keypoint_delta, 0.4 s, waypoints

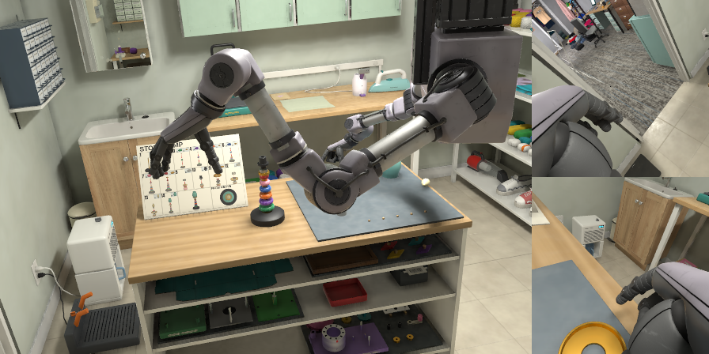R 225 841 1942, -26 92 -28, -70 3 71, 61, tips 15 -5 124, 25 99 126, 5 44 74, -11 40 66, -27 38 59. L -183 366 892, 0 100 0, 98 0 -18, 96, tips 15 12 123, 26 -105 124, 5 -106 125, -16 -106 122, -40 -102 103. Base. Camera 901, -3 41 91, 100 8 0

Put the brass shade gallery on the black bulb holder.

R494535489497501503503501497t500502500i500498500m500499499r500500500l500500500 L500500500 B500500500
